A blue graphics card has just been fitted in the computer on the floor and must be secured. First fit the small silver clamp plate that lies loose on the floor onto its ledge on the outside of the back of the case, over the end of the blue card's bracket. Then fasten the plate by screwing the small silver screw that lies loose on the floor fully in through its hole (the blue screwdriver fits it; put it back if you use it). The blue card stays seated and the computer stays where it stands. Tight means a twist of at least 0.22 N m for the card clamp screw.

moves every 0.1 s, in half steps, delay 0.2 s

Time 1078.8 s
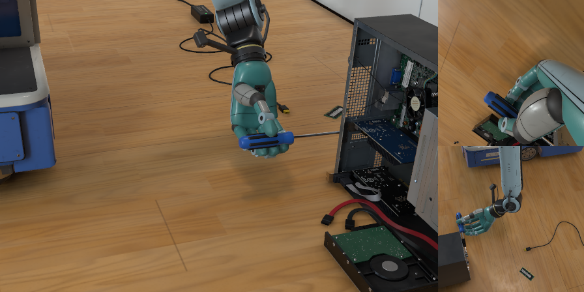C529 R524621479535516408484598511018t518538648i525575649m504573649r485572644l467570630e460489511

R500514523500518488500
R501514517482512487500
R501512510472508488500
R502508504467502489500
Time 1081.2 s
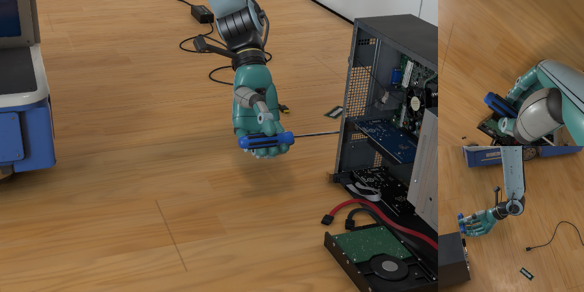C529 R524622481531505405491600502018t518538648i525574649m505573649r484572645l467570630e454501512

R502500501
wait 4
R503500502
hold
hold
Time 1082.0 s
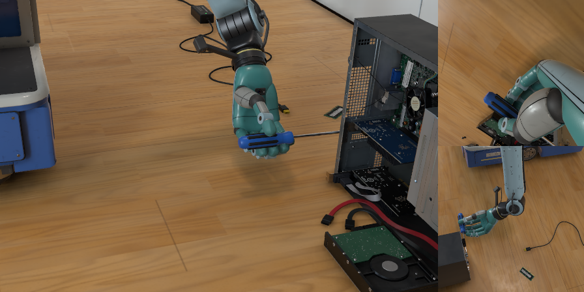C529 R524622481531505405491600502018t518538648i525574649m505573649r484572645l467570630e454502512

hold
R504494500516500505500
R503490499530500509500
R504486498541500514500
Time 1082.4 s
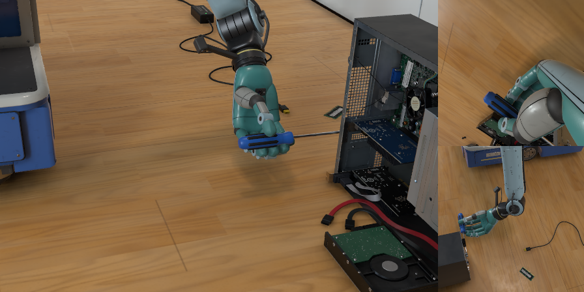C529 R524622481531505405491600502018t518538648i525574649m505573649r484572645l467570630e454501512

R504486498547500515500
R505486496549500516500
R503486495552500515500
R504486493552502515500
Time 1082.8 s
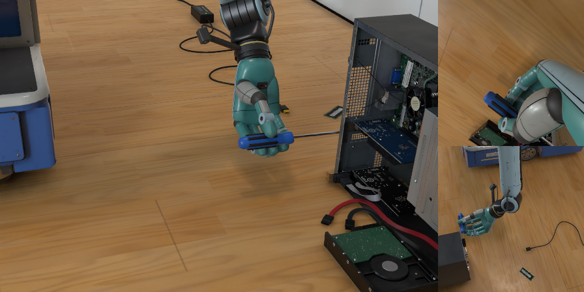C529 R524622481530526408484596522018t519538648i525575649m505573649r484572645l467570630e462484509

R504486493552502515500
R505486491552502515500
R505486491552502515500
R506488490552502515500
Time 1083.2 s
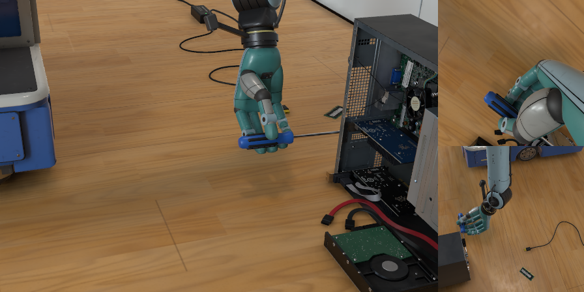C529 R524622481527551418476586546018t519538648i525575649m505573649r484571645l467570630e469470501

R506488490550500514500
R506490487550500514500
R506490487550500514500
R506492487552502515500
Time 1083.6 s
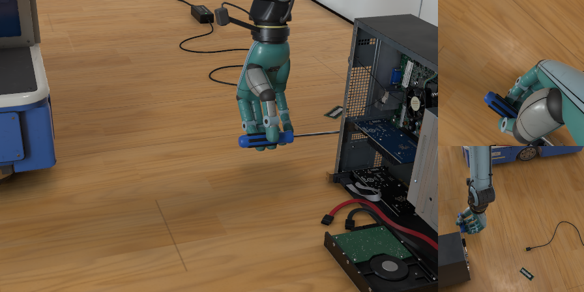C529 R524621480522572435470569566018t518538648i525575649m505573649r484571645l467570630e476462491

R506494490552502515500
R506496490553500514500
R506500490554500512500
R506502490554500512500
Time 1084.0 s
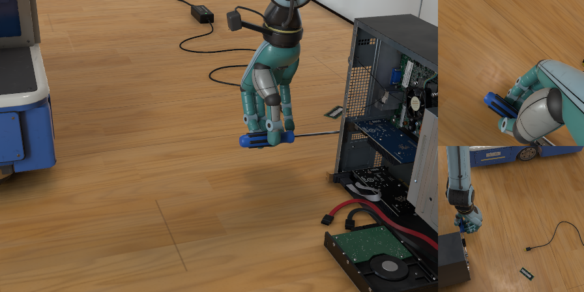C529 R525621479515588455466547581018t518538648i525574649m505573649r484572645l467570630e478462479

R505502491553500509500
R505502491553502509500
R505502491553502509500t498520493m500493497
R505504491553502509500
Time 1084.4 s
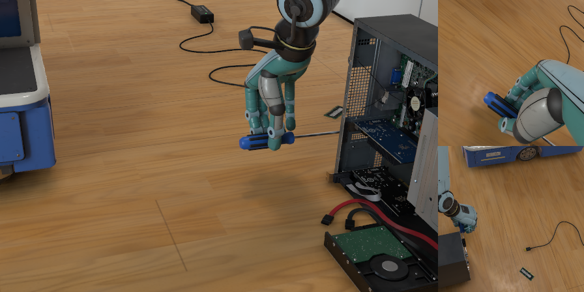C529 R525621479509598480463521590018t518538648i525574649m505573649r484572645l467570630e476469467

R505504491552502511500
R505502491546502509500
R507502493541500509500e444626465
R506500494535500508500e438630476
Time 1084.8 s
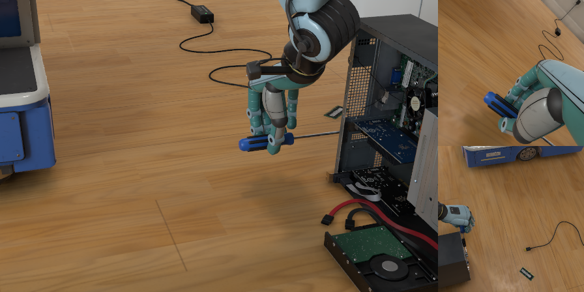C529 R525622479503600507464494593018t518538648i525574649m505573649r484572645l467570630e471484458

R503498495526500507500e446608485
Re462568493
hold
hold
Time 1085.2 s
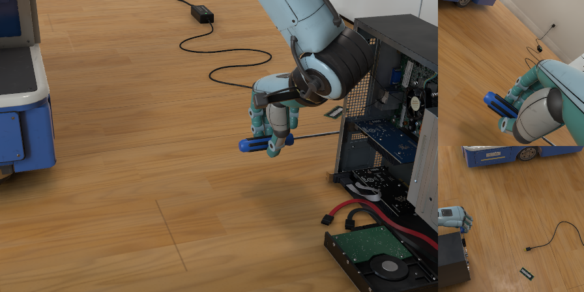C529 R525623479498597524464476590018t518538648i525574649m505573649r484572645l467570630e463500455

hold
hold
R504496498494500499500
R502492497488498500500
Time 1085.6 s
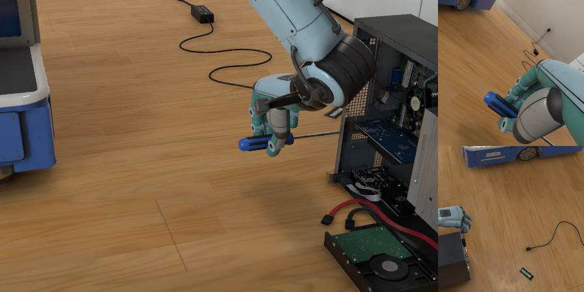C529 R525622479497596526465475590018t518538648i525574649m505573649r484572645l467570630e462502455

R500490496483496501500r501497499
R498488496480496502500
R495490497483496501500
R492492498487498499500
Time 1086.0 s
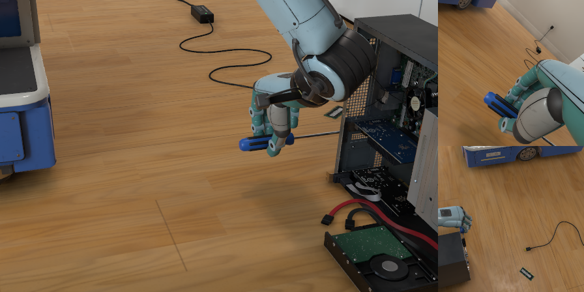C529 R525622479497598521464480591018t518538648i525574649m505573649r485572645l467570630e466495456

R491496499489498498500
R492498502488500497500
R494498506478500494500
R495498509467500489500
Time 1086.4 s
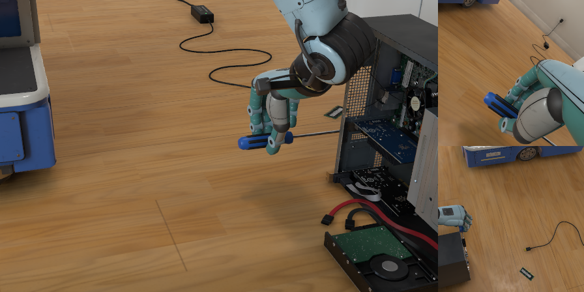C529 R524621478497599513462487592018t518538648i525574649m505573649r485572645l467570630e469487457

R496496510458500488500
R495496511453500485500
R495496511452500487500
R495496511451500484500
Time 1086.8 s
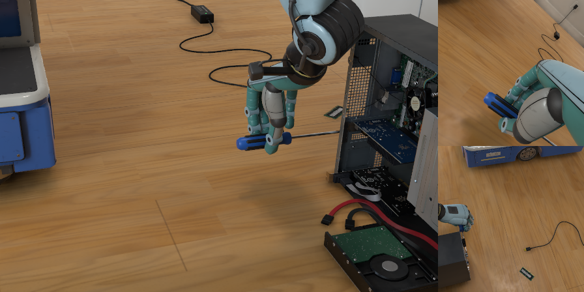C529 R523621478502600496463504593018t518538648i525574649m505573649r485572645l467570630e473474463

R495498511451498484500
R497500512451500484500
R497500512450498486500
R499502513451500484500t500520494m500494498
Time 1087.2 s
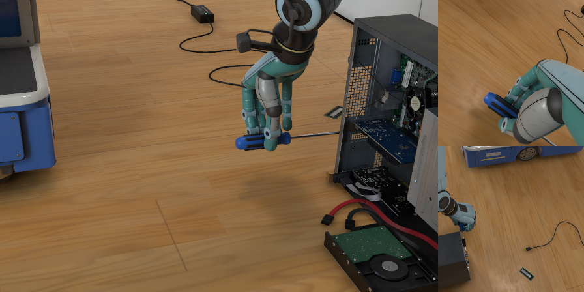C529 R523621478510595471464531588018t518538648i525574649m505573649r485572645l467570630e475464473

R497502512451500484500
R497504512451500484500
R497504512453500485500
R497506512451498484500
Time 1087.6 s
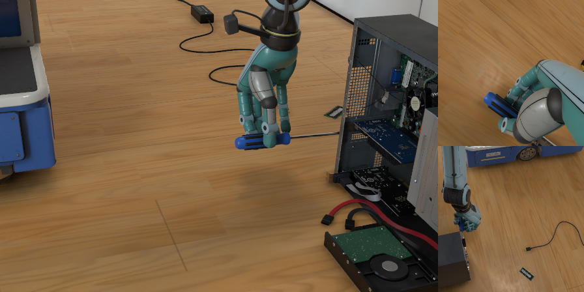C529 R523621479517583448467555577018t518538648i525574649m504573649r485572645l467570630e476461485

R499508513451498484500
R500508512449498483500
R499508509449500483500
R500508507449500483500
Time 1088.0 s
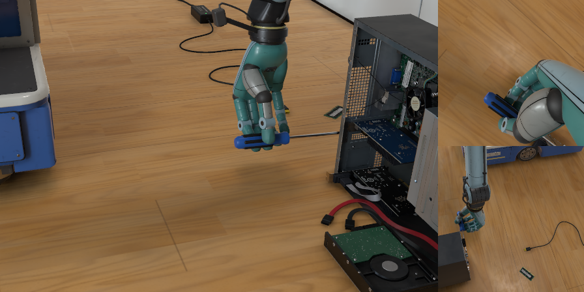C529 R522621480523567429472574561018t518538648i525574649m504573649r485572645l467570630e472465496

R501508506449500483500
R500510504449500483500
R501508506449500483500
R501508506449500483500
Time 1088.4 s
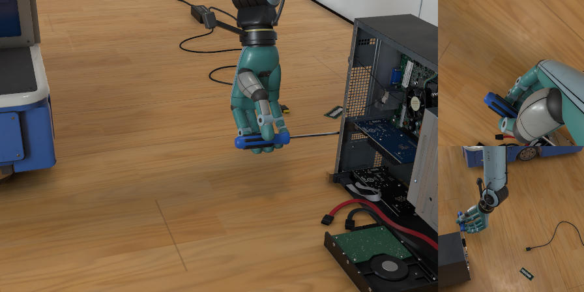C529 R522622480528545415478589540018t518538648i525574649m504573649r485572645l467570630e465476505

R501510506449498483500
R501510503451498484500
R499506502463498487500
hold
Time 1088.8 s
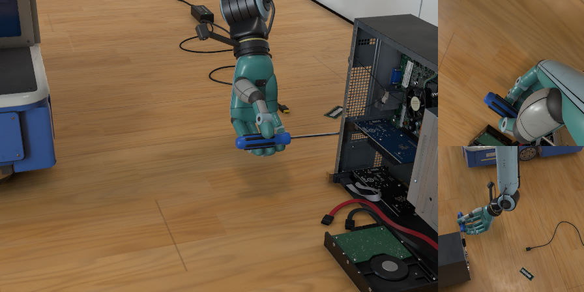C529 R523622481530519407486598516018t518538648i525574649m504573649r485572645l467570630e457493511

R500500500489500495500
hold
hold
hold
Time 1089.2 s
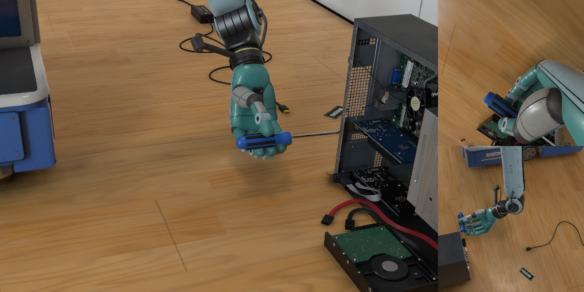C529 R523622481531506405491600503018t518538648i525574649m504573649r485572645l467570630e454500512

R501500498501498498500
R503502499
hold
R501502498501500498500
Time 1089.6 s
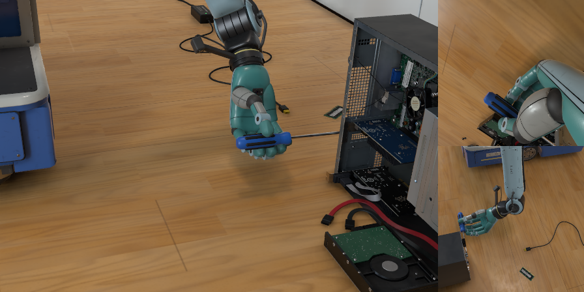C529 R523622481531506405491600503018t518538648i525574649m504573649r485572645l467570630e453500512

hold
hold
hold
hold
hold
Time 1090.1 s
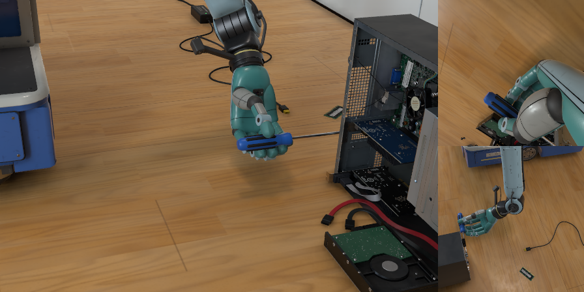C529 R523623480532506405492600503018t518538648i525574649m504573649r485572645l467570630e453501512

R504498500
R508498502
hold
hold
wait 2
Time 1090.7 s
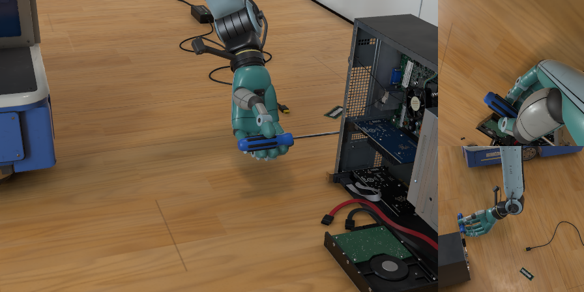C529 R524623480532506405492600503018t519538648i525575649m504573649r485572645l467570630e453501512

R505492496498496503500
R505486491499492506500
R508484491508492510500
R506484494520496513500
R507486497530500512500e537418483
R504488500534502509500
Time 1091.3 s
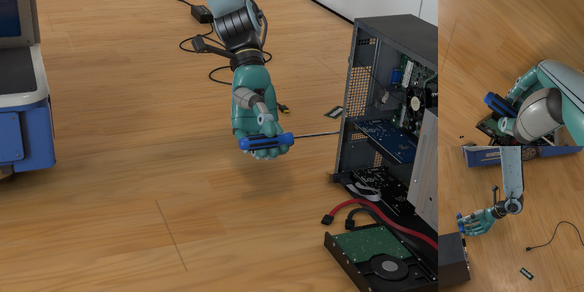C529 R524622479534508406488599504018t519538648i525575649m504573649r485572645l467570630e456496511

R504500509529508499500
R503514518521514489500
R503518518502514485500
R503516514484510483500
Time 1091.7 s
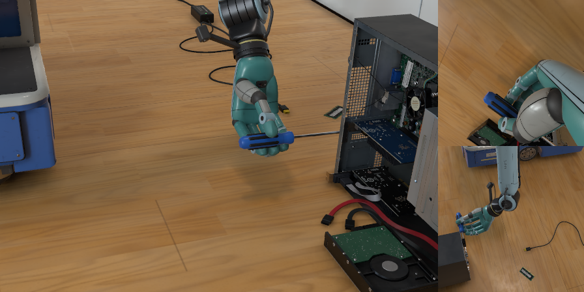C529 R524622480532524408485597520018t519538648i525575649m504573649r485572645l467570630e459487509

R505510508471506487500
R505506503467502489500
R504492493472492499500
R502482485482484510500
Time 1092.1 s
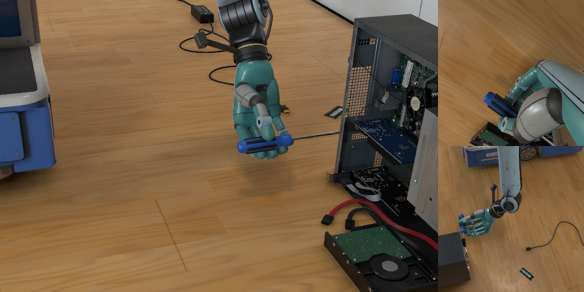C529 R524624481528515405493599514018t519538648i525575650m504573649r485572645l467570630e455498511

R503476483498484515500
R505480489516490517500
R503484495529498513500
R503490499533502511500
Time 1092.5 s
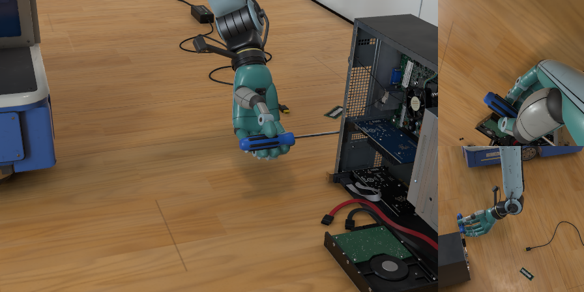C529 R525622480534508406488599505018t519538648i525575650m504573649r485572645l467570630e455496511

R499502509529508499500
R499516516519514488500
R498520518501516484500
R500518512484510483500
